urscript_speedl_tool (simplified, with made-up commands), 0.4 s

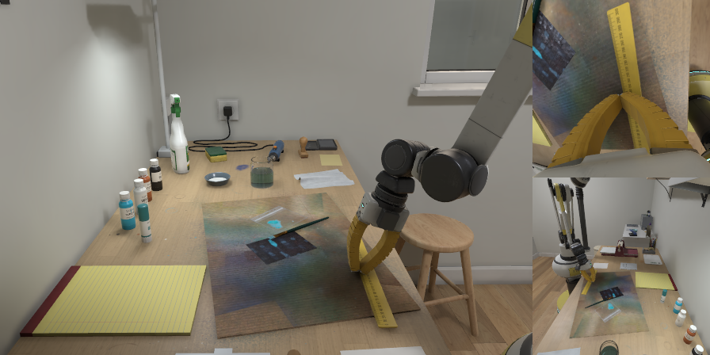R 189 514 775, -30 95 0, 95 30 -1, 0. Camera 1287, 0 36 93, 100 1 0

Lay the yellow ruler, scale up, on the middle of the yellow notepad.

speedl(in_tool([0.107, 0.001, 0.002, 0.00, 0.00, 0.00]), a=5)
rq_move(254)
